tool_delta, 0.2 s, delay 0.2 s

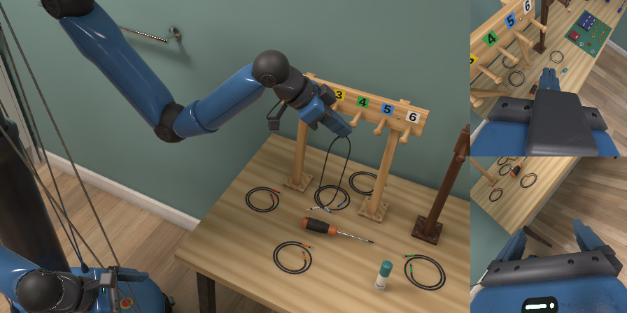R -191 890 539, 75 60 29, 26 14 -96, 94. L 239 639 803, 75 67 -3, -4 0 -100, 0. Base. Camera 1838, 0 67 75, 100 0 0

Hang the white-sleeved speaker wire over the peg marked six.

R500500500 L564528561500502500503 B500500500
